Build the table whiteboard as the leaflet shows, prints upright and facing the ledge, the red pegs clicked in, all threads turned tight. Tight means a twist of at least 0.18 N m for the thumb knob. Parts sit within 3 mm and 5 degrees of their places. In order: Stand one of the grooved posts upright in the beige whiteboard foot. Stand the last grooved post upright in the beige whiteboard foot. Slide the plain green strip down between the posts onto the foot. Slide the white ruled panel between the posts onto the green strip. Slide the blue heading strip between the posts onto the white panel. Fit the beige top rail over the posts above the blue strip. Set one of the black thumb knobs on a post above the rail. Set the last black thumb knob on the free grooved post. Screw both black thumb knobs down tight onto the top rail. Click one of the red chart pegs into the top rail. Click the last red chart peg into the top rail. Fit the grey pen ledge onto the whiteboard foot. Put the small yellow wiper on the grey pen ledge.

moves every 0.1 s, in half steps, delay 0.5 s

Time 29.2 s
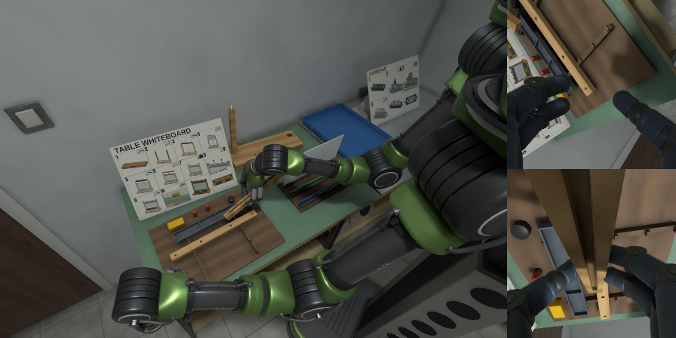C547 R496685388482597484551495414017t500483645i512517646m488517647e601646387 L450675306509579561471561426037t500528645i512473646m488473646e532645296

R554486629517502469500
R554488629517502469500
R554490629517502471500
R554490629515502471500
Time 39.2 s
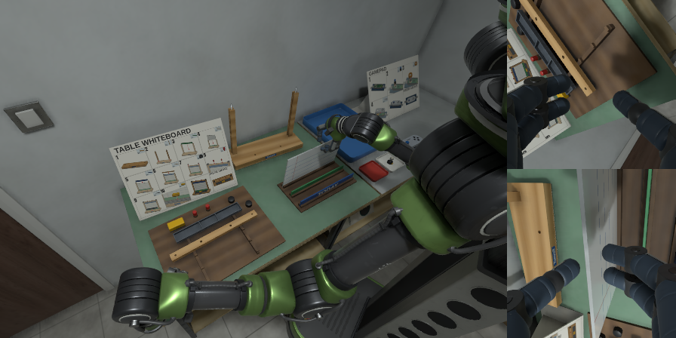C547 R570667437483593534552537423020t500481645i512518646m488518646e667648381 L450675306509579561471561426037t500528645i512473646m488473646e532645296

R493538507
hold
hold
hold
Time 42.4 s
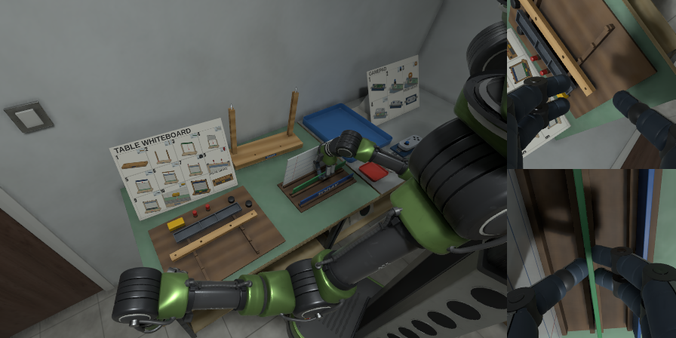C547 R573701430500600500552500415000t500491645i512507646m488508646e661650379 L450675306509579561471561426037t500528645i512473646m488473646e532645296

hold
hold
hold
R500500500
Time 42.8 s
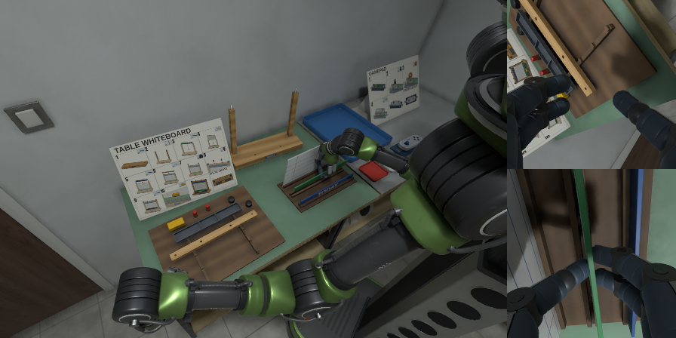C547 R574699429500600500552500415000t500492644i512507646m488508646e661650379 L450675306509579561471561426037t500528645i512473646m488473646e532645296

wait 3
R503488491
R501472484
R500442476498502500500
R496414478i500481490
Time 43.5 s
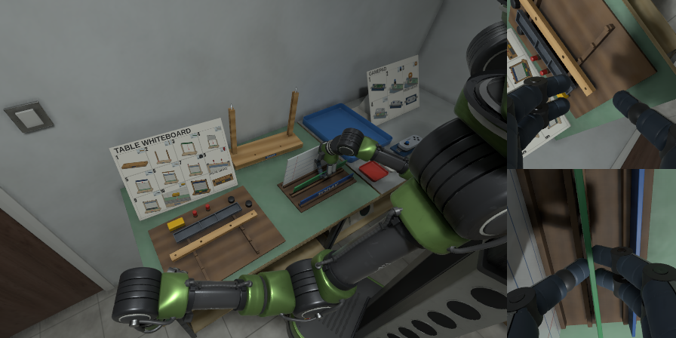C547 R573699429500600500552500415000t500491644i512507646m488508646e661650379 L450675306509579561471561426037t500528645i512473646m488473646e532645296

R492388491496502499500
R488376510498502498500
R477374532496504499500
R467378548
R454388562498504498500
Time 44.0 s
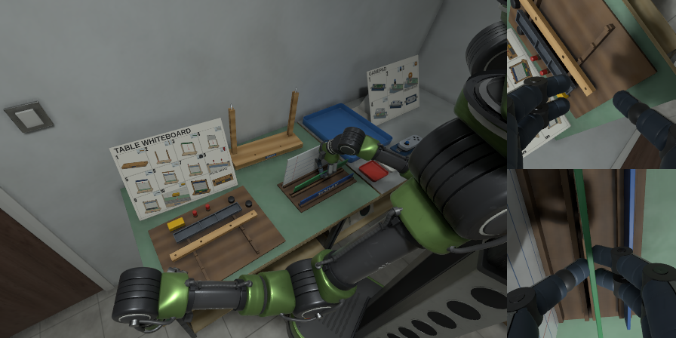C547 R573696427500600500552500414000t500491644i512507646m488508646e662650379 L450675306509579561471561426037t500528645i512473646m488473646e532645296

R445398572498504498500
R434410580498504498500
R427422585498504498500
R419432588498504498500
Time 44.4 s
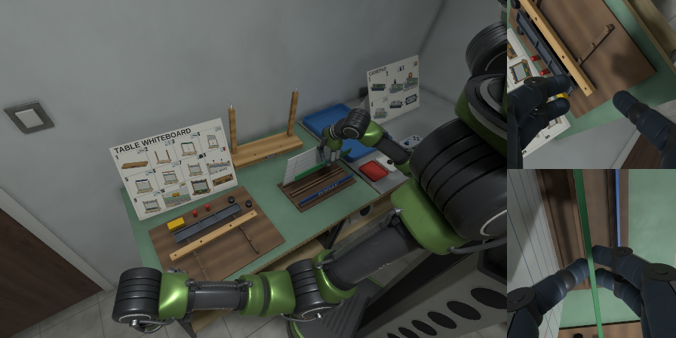C547 R571676428500600498550498414000t500491644i512507646m488508646e654652383 L450675306509579561471561426037t500528645i512473646m488473646e532645296

R416438591498504498500
R414442593498504498500
R412446594498504498500
R412448594
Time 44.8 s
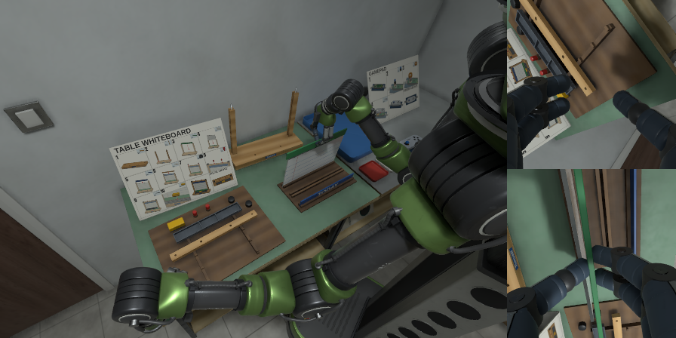C547 R562659439501600496548496413000t500491644i512507646m488508646e632654393 L450675306509579561471561426037t500528645i512473646m488473646e532645296

R410450594500504500500
R410450594500504500500
R410452594500504500500
R412452592498504500500
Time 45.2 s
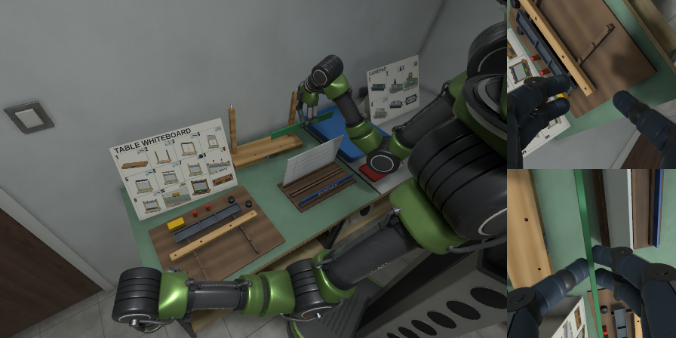C547 R548648454502600494546494412000t500491644i512507646m488508646e610648407 L450675306509579561471561426037t500528645i512473646m488473646e532645296

R415456589t500519490i500480489
R427470575500504502500
R443486558
R465502536500502502500
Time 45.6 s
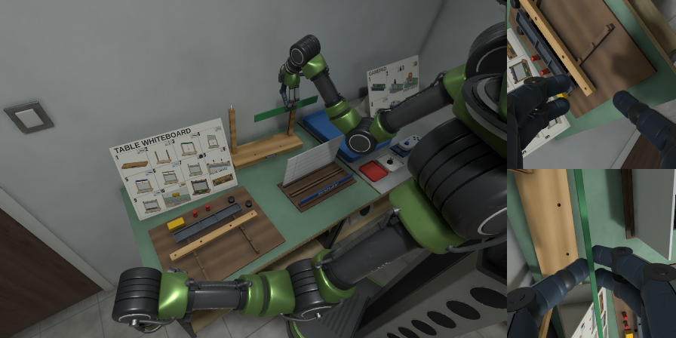C547 R532640469503600493544492411000t500491644i512507646m488508646e594638420 L450675306509579561471561426037t500528645i512473646m488473646e532645296

R485508519
R497508507
hold
hold
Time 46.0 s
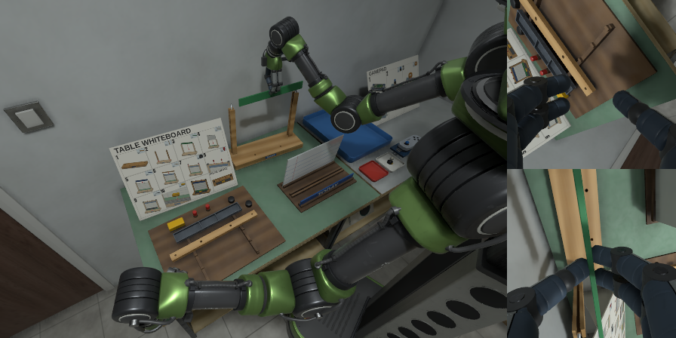C547 R517633484504600492543491410000t500491644i512507646m488508646e581624430 L450675306509579561471561426037t500528645i512473646m488473646e532646296

hold
hold
R502500500
R502504500500502500500
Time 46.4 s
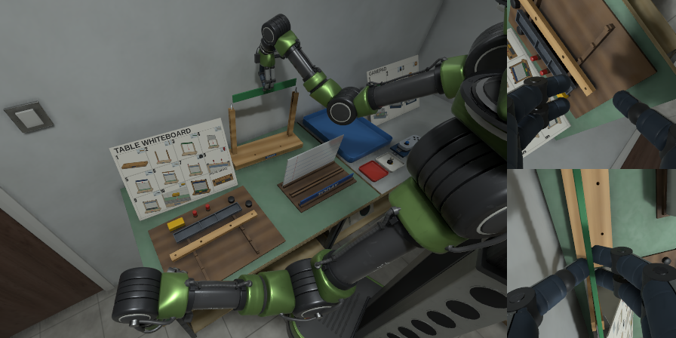C547 R513634489503600492542491410000t500491644i512507646m488508646e579620433 L450675306509579561471561426037t500528645i512473646m488473646e532646296

R502510500
R502518500
R504528501
R504536501
R504534501
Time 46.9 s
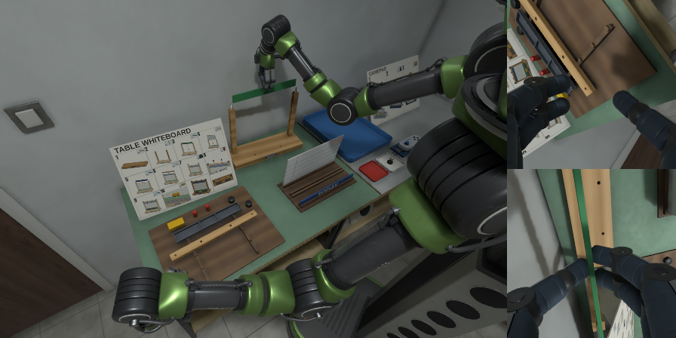C547 R512634489503600492542491410000t500491644i512507646m488508646e579620433 L450675306509579561471561426037t500528645i512473646m488473646e532646296

R504528499
R502520500
R502514500
R502508500
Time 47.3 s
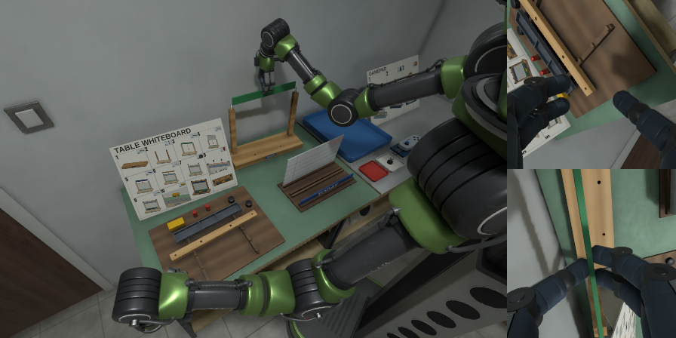C547 R512637489503600492541491409000t500491644i512507646m488508646e579621432 L450675306509579561471561426037t500528645i512473646m488473646e532646296

hold
hold
R504500499
hold
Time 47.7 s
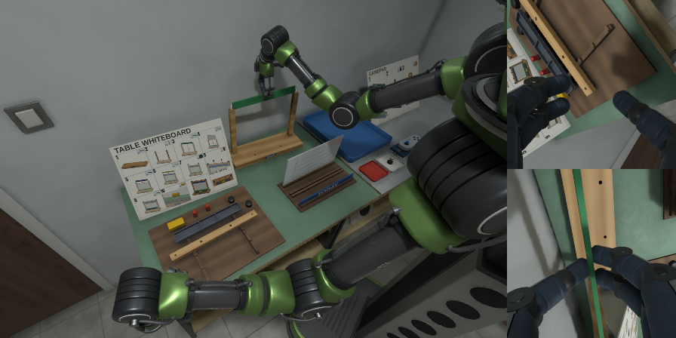C547 R512642489503600492541491409000t500491644i512507646m488508646e581623431 L450675306509579561471561426037t500528645i512473646m488473646e532646296

Rt500518491i500479489m500483492
hold
R502500500
R502512500
R504528499
R504552501
R504570501
R504580501
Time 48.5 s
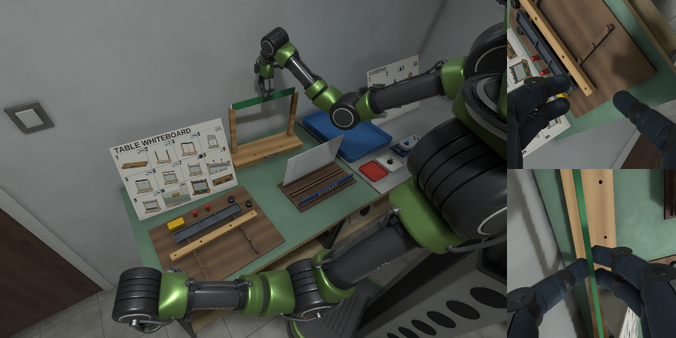C547 R512643489503600492541491409000t500491644i512507646m488508646e581623431 L450675306509579561471561426037t500528645i512473646m488473646e532646296

R504584499
R504586499
R504586499
R504586499500500502500
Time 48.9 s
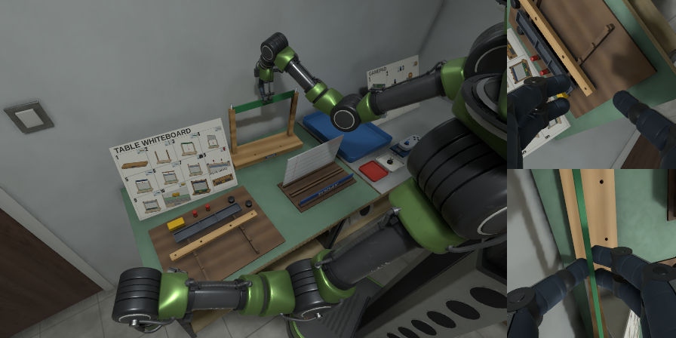C547 R512649489503600492541491409000t500491644i512507646m488508646e582625430 L450675306509579561471561426037t500528645i512473646m488473646e532646296

R504586499
R504586499
R504586499
R502584500
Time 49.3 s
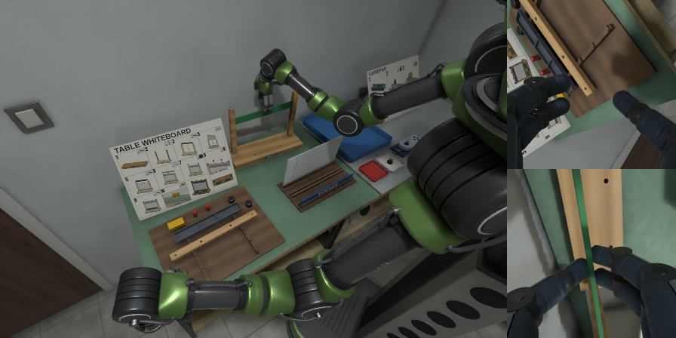C547 R513663489503600491541491409000t500491644i512506646m488508646e585628428 L450675306509579561471561426037t500528645i512473646m488473646e532646296

R502586500
R502584500
R504582499
R504570499500500502500
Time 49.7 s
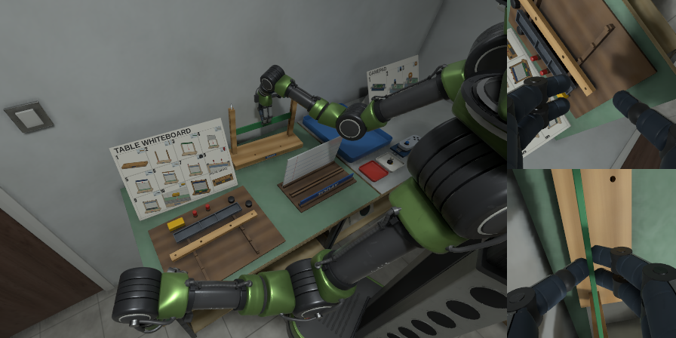C547 R513678489503600491541491409000t500491644i512506646m488507646e587631426 L450675306509579561471561426037t500528645i512473646m488473646e532646296

R504558499
R502538502
R502524502t500514494i500484492m500487494
Rt500505498i500494497m500496498
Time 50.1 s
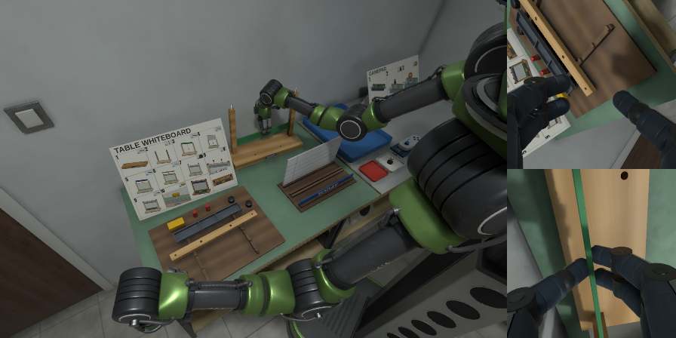C547 R512692489503600491541491409000t500491644i512506646m488507646e588632426 L450675306509579561471561426037t500528645i512473646m488473646e532646296

Rt500499500i500501500m500501500
R504500499t500498500i500502500m500502500
Rt500497500i500503500m500503500
Rt500496500i500504500m500504500
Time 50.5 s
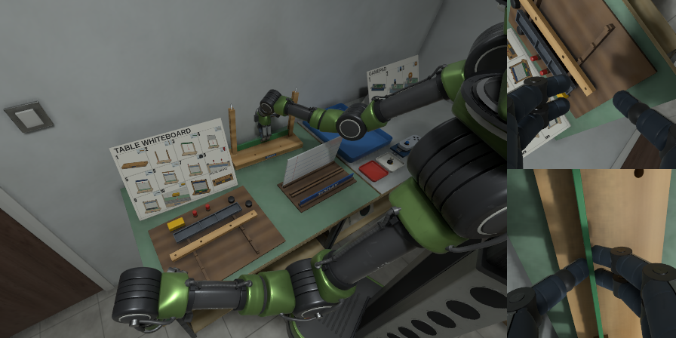C547 R513702489502600491541491409000t500491644i512507646m488507646e588631426 L450675306509579561471561426037t500528645i512473646m488473646e532646296

Rt500492500i500509500m500508500
R502498500t500494500
hold
hold
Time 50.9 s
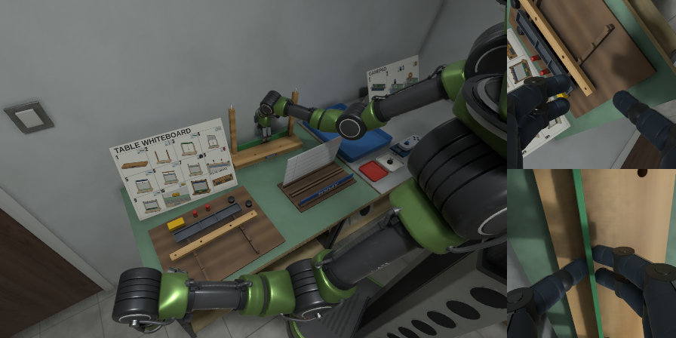C547 R513703489502600492541491409003t500489645i512509646m488510646e587631427 L450675306509579561471561426037t500528645i512473646m488473646e532646296

hold
hold
R502490500
R506478497
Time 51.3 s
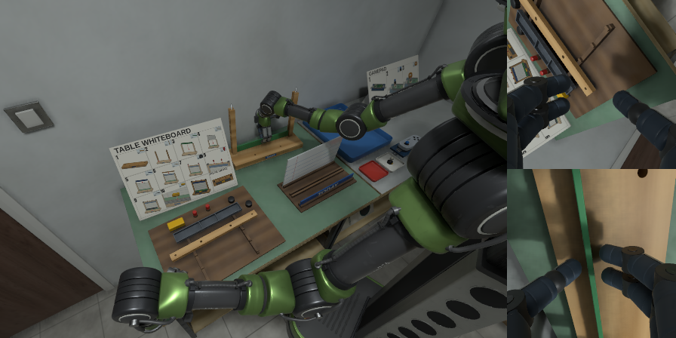C547 R513703489502600492541491409018t500482645i512516646m488517646e588631427 L450675306509579561471561426037t500528645i512473646m488473646e532646296

R514458489500498500500
R529440479
R550430461498494498500
R570424446498490498500
R586426431497486496500
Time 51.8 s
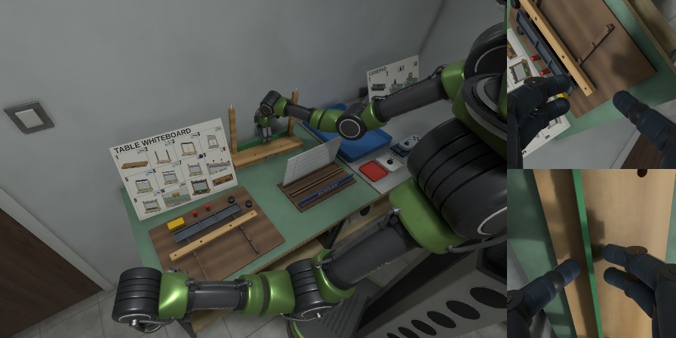C547 R513702489502600492541491409019t500481645i512518646m488518646e588631427 L450675306509579561471561426037t500528645i512473646m488473646e532646296

R595428423497486496500
R598434419500486498500
R599438415502486500500
R599438411504488501500
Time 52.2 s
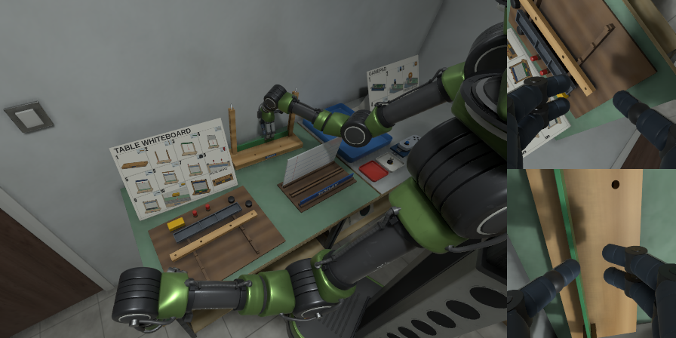C547 R517693485502600491543491410020t500481645i512518646m488518646e592636423 L450675306509579561471561426037t500528645i512473646m488473646e532646296

R596438409507492503500
R596438409509496503500
R597442411509500505500
R597448413509502505500
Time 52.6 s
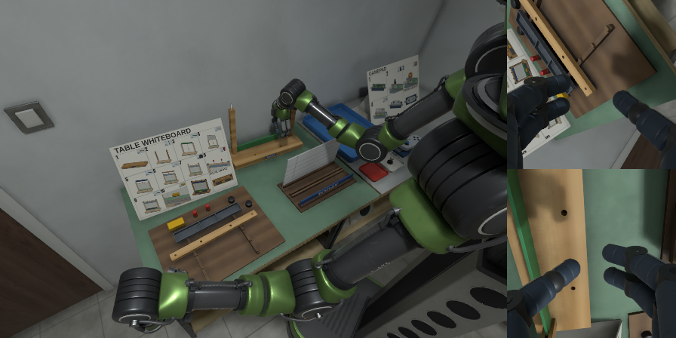C547 R532681473504600492550491414020t500481645i512518646m488518646e605645414 L450675306509579561471561426037t500528645i512473646m488473646e532645296

R594458419509502507500
R578470434509502505500
R561480451507502503500
R536490472
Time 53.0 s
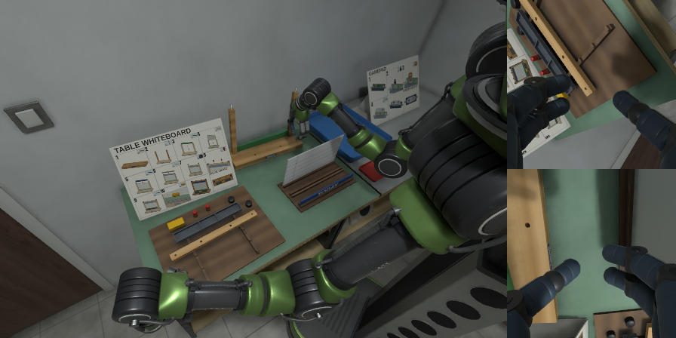C547 R548671458502600497554496416020t500481645i512518646m488518646e619651402 L450675306509579561471561426037t500528645i512473646m488473646e532645296

hold
hold
R502500500500500500500
hold
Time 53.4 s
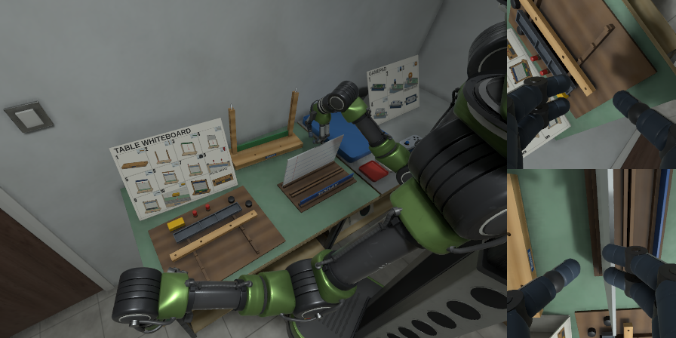C547 R562664445498600503553503415020t500481645i512518646m488518646e634654391 L450675306509579561471561426037t500528645i512473646m488473646e532645296

hold
R504512499
R504526499
R506540499500500502500
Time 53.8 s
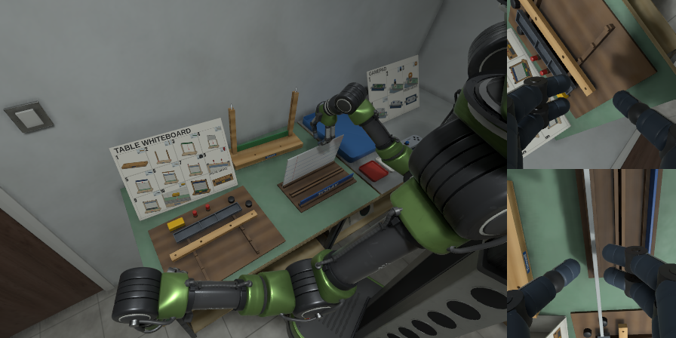C547 R565663443498600503552504415020t500481645i512518646m488518646e639654389 L450675306509579561471561426037t500528645i512473646m488473646e532645296

R504544499
R504544499
R504540499
R504532501
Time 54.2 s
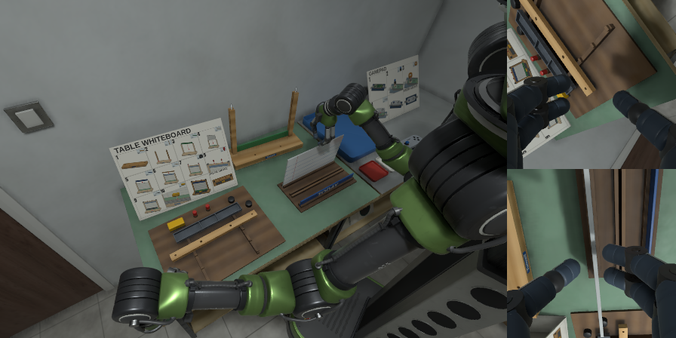C547 R565664443498600504552504415020t500481645i512518646m488518646e639654388 L450675306509579561471561426037t500528645i512473646m488473646e532645296

R504524501
R502514502
hold
R502502500
